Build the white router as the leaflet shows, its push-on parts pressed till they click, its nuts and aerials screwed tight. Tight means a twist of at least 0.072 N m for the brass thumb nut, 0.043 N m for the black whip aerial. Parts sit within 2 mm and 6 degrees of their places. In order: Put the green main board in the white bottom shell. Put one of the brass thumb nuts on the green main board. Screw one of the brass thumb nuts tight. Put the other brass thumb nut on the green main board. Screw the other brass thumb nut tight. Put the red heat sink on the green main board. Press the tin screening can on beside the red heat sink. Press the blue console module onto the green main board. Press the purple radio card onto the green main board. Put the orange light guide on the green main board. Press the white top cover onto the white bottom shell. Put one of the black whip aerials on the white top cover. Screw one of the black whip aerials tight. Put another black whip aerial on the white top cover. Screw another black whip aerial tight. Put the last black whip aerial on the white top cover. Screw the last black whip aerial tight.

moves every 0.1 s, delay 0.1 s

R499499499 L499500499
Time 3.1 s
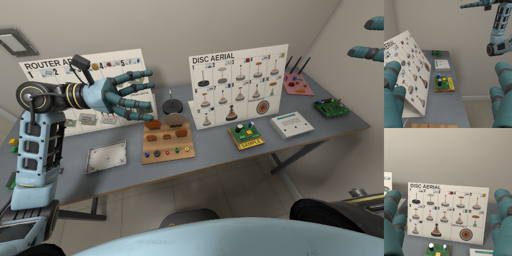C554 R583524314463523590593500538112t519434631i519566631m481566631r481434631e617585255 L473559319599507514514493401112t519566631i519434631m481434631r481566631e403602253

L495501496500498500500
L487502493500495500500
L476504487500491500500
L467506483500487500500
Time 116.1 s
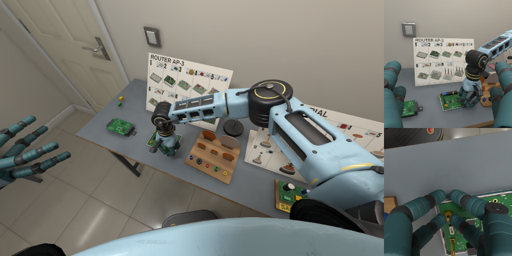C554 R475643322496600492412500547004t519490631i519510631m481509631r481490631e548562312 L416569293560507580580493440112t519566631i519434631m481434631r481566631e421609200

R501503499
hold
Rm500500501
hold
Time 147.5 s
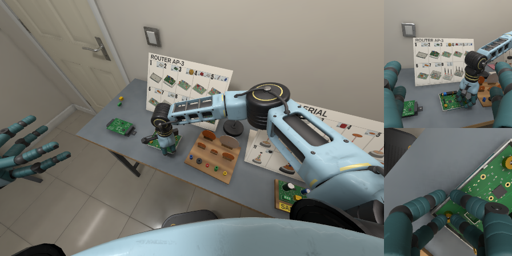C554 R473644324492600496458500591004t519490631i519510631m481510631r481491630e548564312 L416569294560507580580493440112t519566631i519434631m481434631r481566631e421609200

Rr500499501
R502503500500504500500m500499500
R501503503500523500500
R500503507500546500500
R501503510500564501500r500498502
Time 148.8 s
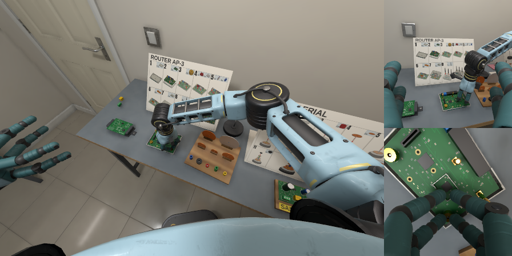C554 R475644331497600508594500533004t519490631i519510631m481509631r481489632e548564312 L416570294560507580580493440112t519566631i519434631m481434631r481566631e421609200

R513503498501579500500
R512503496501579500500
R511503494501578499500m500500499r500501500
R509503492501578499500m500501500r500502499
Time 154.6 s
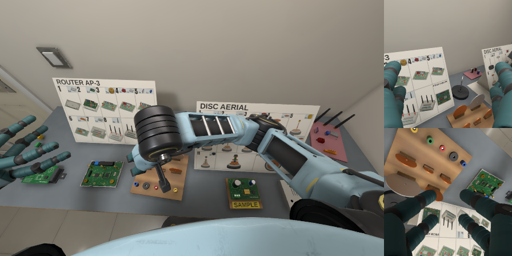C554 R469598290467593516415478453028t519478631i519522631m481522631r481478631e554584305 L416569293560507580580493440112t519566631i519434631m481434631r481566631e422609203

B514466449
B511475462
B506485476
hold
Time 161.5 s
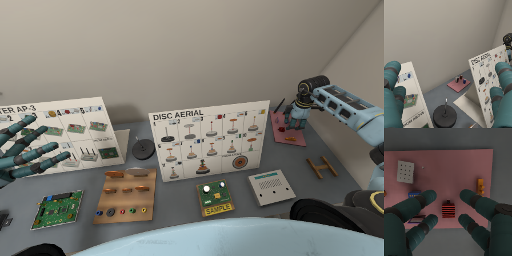C554 R623636352520598496480500402028t519478631i519522631m481522631r481478631e616567280 L416569294560507580580493440112t519566631i519434631m481434631r481566631e420609200

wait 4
R499499499
hold
hold
R498509499
R497518498
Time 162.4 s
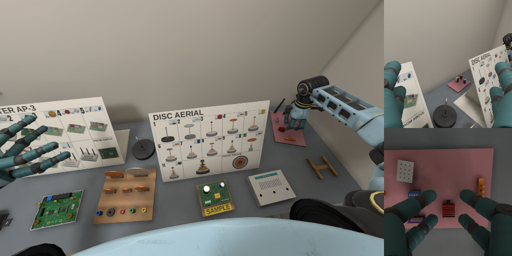C554 R622636352520598496480500402028t519478631i519522631m481522631r481478631e616567280 L416569294560507580580493440112t519566631i519434631m481434631r481566631e420609200

R497525499
R498524499
R499517499
R499509499500499500500t500505500i500495500m500495500r500505500
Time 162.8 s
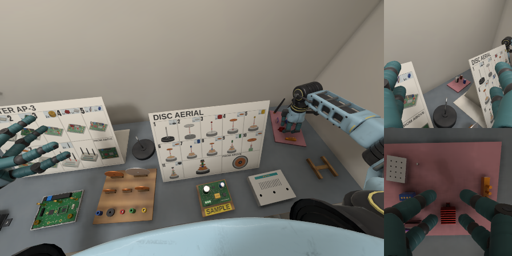C554 R622644352520598496480500402028t519478631i519522631m481522631r481478631e614570281 L416569294560507580580493440112t519566631i519434631m481434631r481566631e420609200

hold
R499501499500500500500i500495500m500495500
Rt500503500i500495499m500495499r500505499
R500499499500500500500t500504498i500492497m500492497r500508497
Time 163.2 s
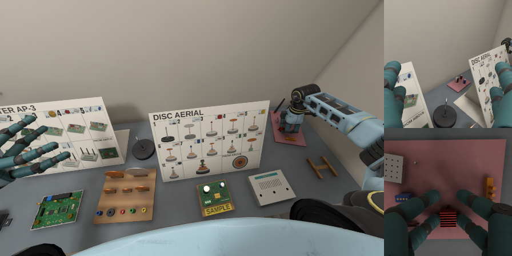C554 R622645352520598496480500402017t519483631i519517631m481518631r481482631e614570281 L416569294560507580580493440112t519566631i519434631m481434631r481566631e420609200

Rm500492497
Rt500499501i500501501m500499500r500501500
Ri500504502m500499500
hold
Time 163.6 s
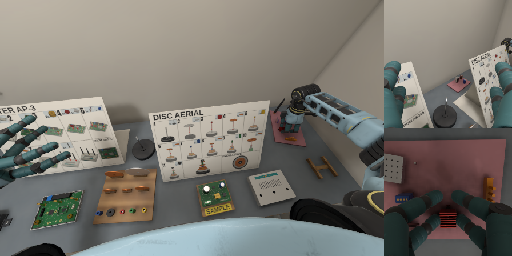C554 R622645352520598495480499402013t519484631i519514630m481518631r481482631e614570281 L416569294560507580580493440112t519566631i519434631m481434631r481566631e420609200

R499497499t500499500m500498500r500503500
R499494499m500497500
R500490499
R500488499
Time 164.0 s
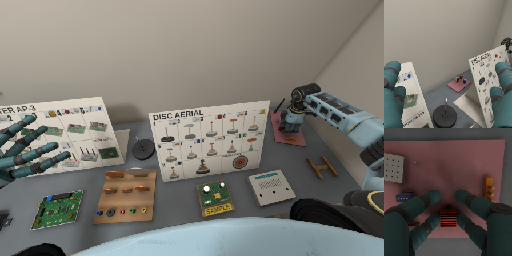C554 R622643352520598496480500402016t519483631i519516631m481518632r481482632e614570281 L416569294560507580580493440112t519566631i519434631m481434631r481566631e420609200

R500490499m500496499r500504499
hold
hold
Rm500496498
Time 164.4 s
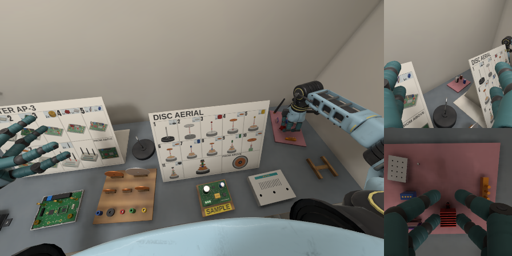C554 R622641352520598496480500402016t519483631i519516631m481518632r481482632e615569280 L416569294560507580580493440112t519566631i519434631m481434631r481566631e420609200

Rm500495498r500505499
hold
hold
R499482498502500500500r500505498
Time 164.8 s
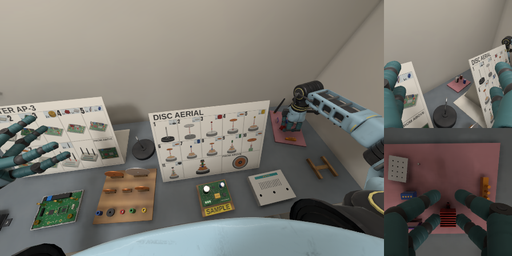C554 R622641352520598495480500402016t519483631i519516631m481517631r481483632e615569280 L416569294560507580580493440112t519566631i519434631m481434631r481566631e420609200

R499463498506500500500m500495498
R500439497514498500500r500506498
R500424496521496500500
R500413495526494499500m500494498r500506498
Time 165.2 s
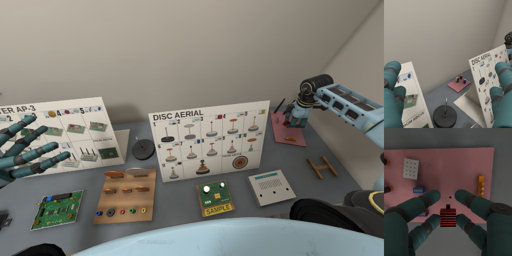C554 R622627352520598507482511402017t519483631i519516631m481517631r481483632e620562273 L416569293560507580580493440112t519566631i519434631m481434631r481566631e420609199

R499409495528493498500
R498407496527492495500
R496407496525492491500e509466457
R490409496522492489500
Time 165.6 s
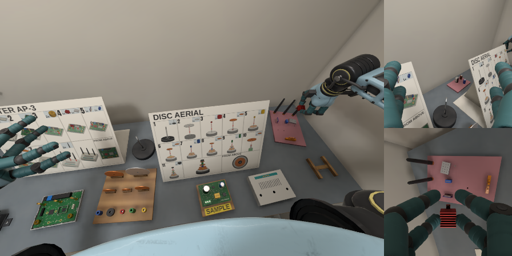C554 R622599352524590536491539409017t519483631i519516631m481517631r481483631e626548258 L416569294560507580580493440112t519566631i519434631m481434631r481566631e420609200

R482412495520493489500m500493498r500506497
R464423492517493492500r500507497
R445438490513492496500
R428458488509490500500
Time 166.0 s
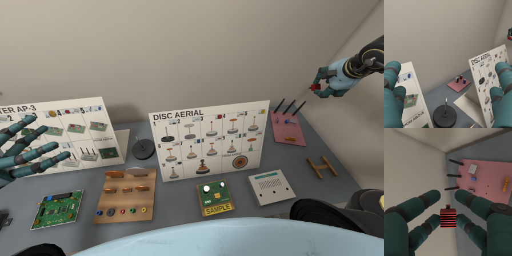C554 R613574351528579555502557418017t519483631i519516631m481517631r481483631e626543251 L416569294560507580580493440112t519566631i519434631m481434631r481566631e420609200

R418476487505489504500
R412488486502488507500r500507498
R410495486500488509500m500492498
R409498486499487510500
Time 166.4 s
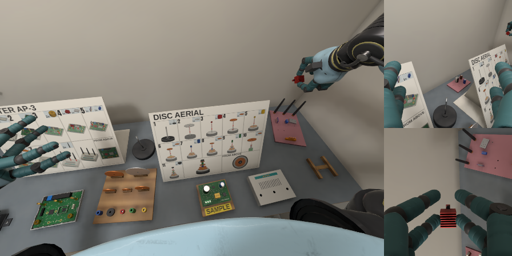C554 R587568347518577561509561421017t519483631i519516631m481517631r481483631e626547259 L416569294560507580580493440112t519566631i519434631m481434631r481566631e420609200

R408499486499487511500
R408500485499487511500e479523557
R408499484499487511500r500508498e472519559
R409499480498486511500e465517559
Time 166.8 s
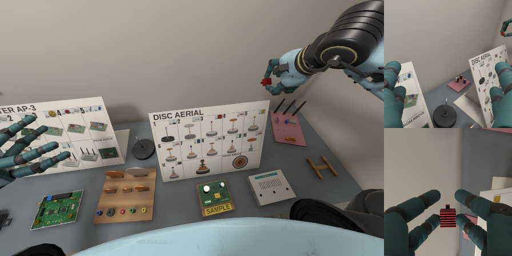C554 R559568344501579562512561422017t519483631i519516631m481517631r481483631e620554276 L416569294560507580580493440112t519566631i519434631m481434631r481566631e420609200

R409499476498486512500m500492497e461514556
R411499471497486512500e458515553
R413499466496486512500m500491497e452511550
R416499460495486511500
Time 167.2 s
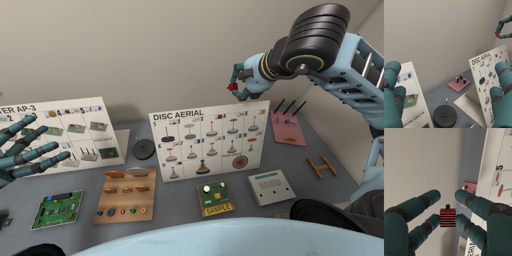C554 R531568336483579559516561422017t519483631i519516631m481517631r481483631e608558293 L416569294560507580580493440112t519566631i519434631m481434631r481566631e420609200

R418499456495486511500
R419500453494486511500r500509497
R420500452494486511500
R421499451493487511500
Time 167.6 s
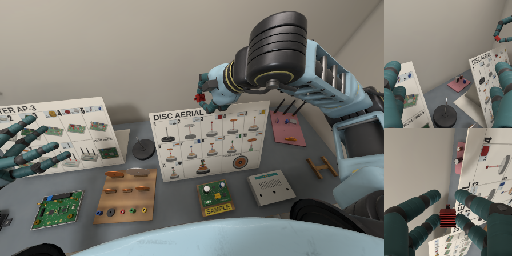C554 R506568323467580551521559422017t519483631i519516631m481517631r481483631e590560306 L416569294560507580580493440112t519566631i519434631m481434631r481566631e421609200

R421500450492487511500
R421501450491487509500
R422505450490488507500m500491497r500510497
R425517453486489499500
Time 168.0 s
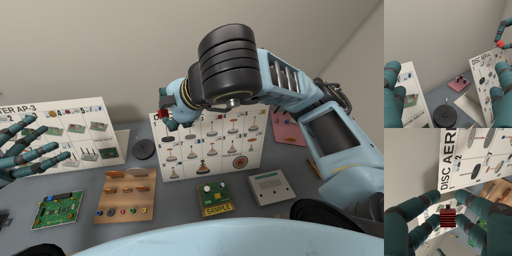C554 R481568308454580539526554420017t519483631i519516631m481517631r481483631e569560313 L416569294560507580580493440112t519566631i519434631m481434631r481566631e421609200

R431532457484491491500
R446550467484492485500
R462562476487494484500
R480563486492495488500
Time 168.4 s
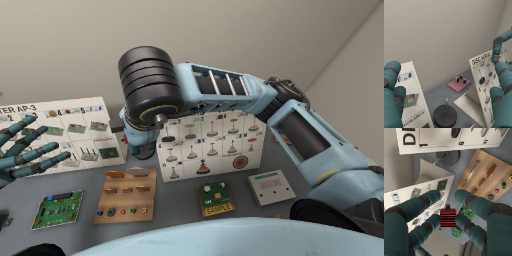C554 R463581297462590521538536415017t519483631i519516631m481517631r481483631e549562313 L416569294560507580580493440112t519566631i519434631m481434631r481566631e421609200

R492557492m500490497r500510497
R498543496499497497500
R501529497
R501516498
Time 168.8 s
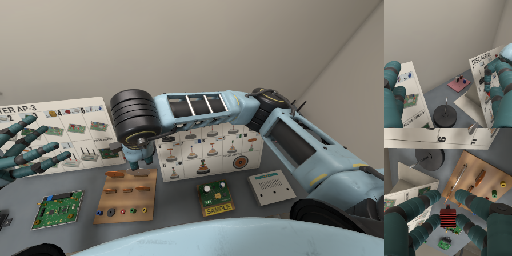C554 R460596295467593517543531415017t519483631i519516631m481517631r481483631e547567311 L416569294560507580580493440112t519566631i519434631m481434631r481566631e421609200

hold
R501503499r500511496
R501501499
Rm500490496
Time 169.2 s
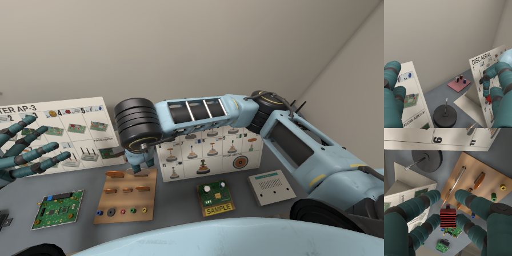C554 R460598295467593517543531415017t519483631i519516631m481517631r481483631e548568311 L416569294560507580580493440112t519566631i519434631m481434631r481566631e421609200

hold
hold
Rm500489496
R502499499
R503500499
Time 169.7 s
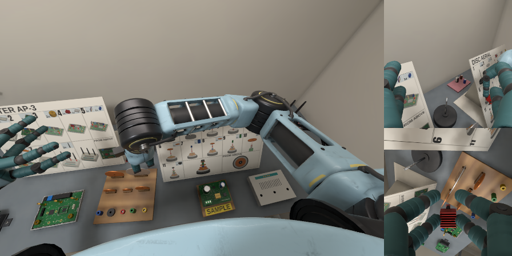C554 R460598295467593517543531415017t519483631i519516631m481517631r481483631e548568311 L416569294560507580580493440112t519566631i519434631m481434631r481566631e421609200

hold
hold
hold
hold
B500502502
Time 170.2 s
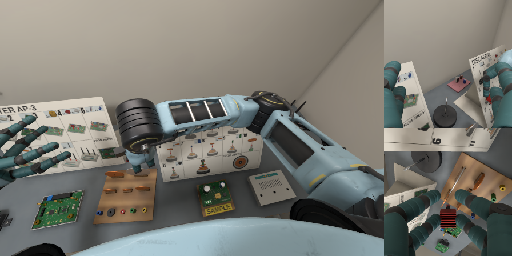C554 R461598295467593517543531415017t519483631i519516631m481517631r481483631e548568311 L416569294560507580580493440112t519566631i519434631m481434631r481566631e421609200

B498508508
B495517516
R498499498m500488496 B493527524
Rr500512495 B491536532
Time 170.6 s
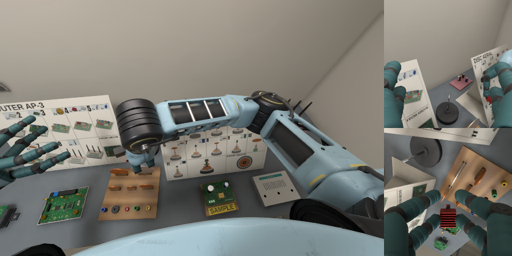C554 R460598295466593517543531415017t519483631i519516631m481517631r481483631e546568310 L416569293560508580580493440112t519566631i519434631m481434631r481566631e419609199

B488544540
B486550546
B485555550
B483558554
